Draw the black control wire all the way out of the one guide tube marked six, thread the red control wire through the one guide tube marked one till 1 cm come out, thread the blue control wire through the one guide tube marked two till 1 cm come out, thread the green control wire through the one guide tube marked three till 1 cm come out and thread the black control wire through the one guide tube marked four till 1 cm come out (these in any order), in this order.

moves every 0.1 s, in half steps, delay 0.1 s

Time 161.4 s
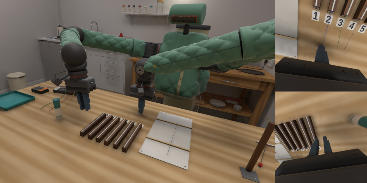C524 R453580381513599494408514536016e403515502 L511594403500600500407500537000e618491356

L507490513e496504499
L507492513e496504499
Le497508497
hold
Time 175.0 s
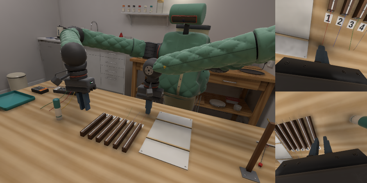C524 R453580381513599494408514536016e403515502 L520593401500600500407500537000e628492355

hold
R503488500 L501482499491500503526
R501478501 L500464494483500505500
R503466503 L497442491474500511500e500450520
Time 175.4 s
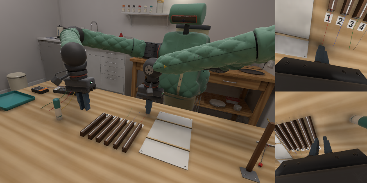C524 R453580380513599495408514536016e403515502 L520592401499600498407500537000e628491356

R503458503 L497428486469500514500e502436528
R503454500 L495420480463500514500
R503456500 L492420474462500515500
R503458500 L489424469462500515500
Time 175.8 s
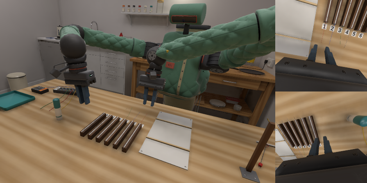C524 R453572381513599494408514536016e403512503 L519579398491597477407500537026e630477361

R503458500 L488426464464500515500
R503464500 L489440469472500511500e498466521
R503474500 L493458476480500508500e496476516
R503484500 L497476486487500504500e494490506
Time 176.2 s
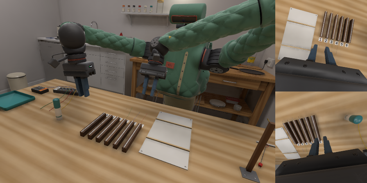C524 R453564381513599494408514536016e404510503 L516564391481587454407500537026e631467367

R501492501
hold
hold
hold
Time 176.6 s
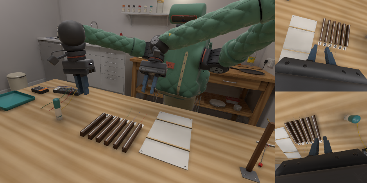C524 R453563381513599494408514536016e404509503 L515562390480584449407500537026e631465369

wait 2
R503494503
hold
R503496500
hold
